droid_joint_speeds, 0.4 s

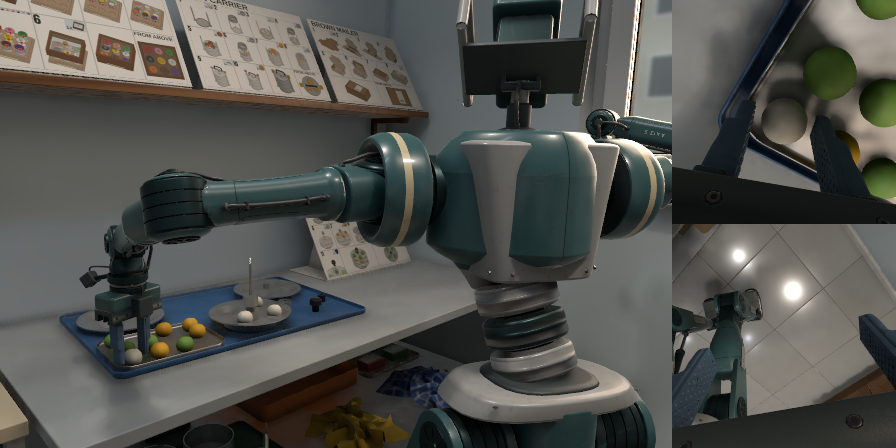R joints 44 103 -21 129 -67 102 -145, 270 -382 271, 0 0 -100, 0 -100 0, 110. L joints 98 105 -116 88 -91 72 30, 259 631 31, 0 0 -100, 72 -69 0, 44. Torso joints 394. Base. Camera -722 510 419, 95 -26 -15, -26 -97 2

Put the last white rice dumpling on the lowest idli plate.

[0.00, -0.01, 0.01, 0.00, 0.00, 0.01, 0.01, 0.00, 0.00, -0.01, 0.00, -0.01, 0.01, 0.00, 0.00, 0.74, -0.001, 0.000, 0.000, 0.000]
